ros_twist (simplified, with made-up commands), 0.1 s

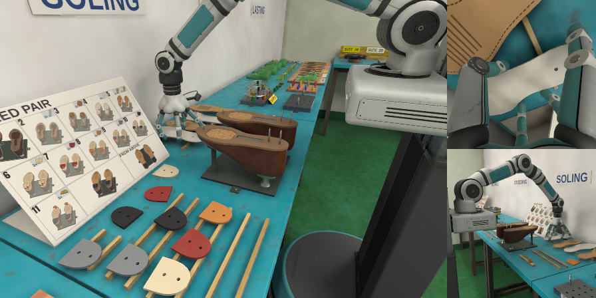R 701 95 836, 0 0 -100, -10 99 0, 79, tips 0 -48 147, 102 -33 137, 27 38 147, -28 40 146, -102 -33 138. Base. Camera 208 773 1209, 36 -80 -48, -91 -40 -1

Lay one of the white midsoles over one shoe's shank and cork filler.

twist: {linear: {x: -0.028, y: 0.000, z: 0.083}, angular: {x: 0.00, y: 0.00, z: 0.00}}
gripper: {position: 0.064}
thumb: {thumb_x: 0.000, thumb_y: 0.000, thumb_z: 0.000}
index: {index_x: 0.000, index_y: 0.000, index_z: 0.000}
middle: {middle_x: 0.000, middle_y: 0.000, middle_z: 0.000}
ring: {ring_x: 0.000, ring_y: 0.000, ring_z: 0.000}
little: {little_x: 0.000, little_y: 0.000, little_z: 0.000}
cmd_vel: {linear: {x: 0.000, y: 0.000}, angular: {z: 0.00}}
